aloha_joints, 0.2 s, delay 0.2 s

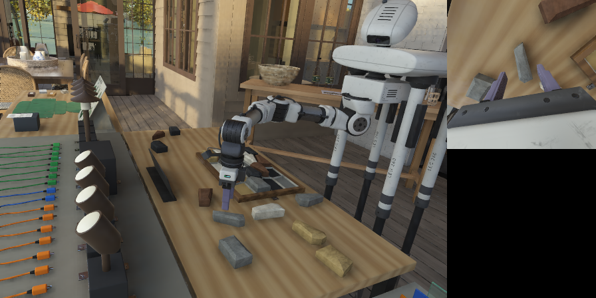R joints 16 98 -96 60 99 -88 80, 879 158 80, 1 0 -100, -60 -80 0, 63. Torso joints 584. Base. Camera 1280 914 564, -41 -84 -35, -91 41 8
[0.280, 1.703, -1.680, 1.052, 1.736, -1.539, 1.403, 0.57, 0.584, 0.000, 0.000, 0.000]

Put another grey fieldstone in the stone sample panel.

[0.290, 1.674, -1.688, 1.077, 1.713, -1.514, 1.417, 0.43, 0.584, 0.000, 0.000, 0.000]
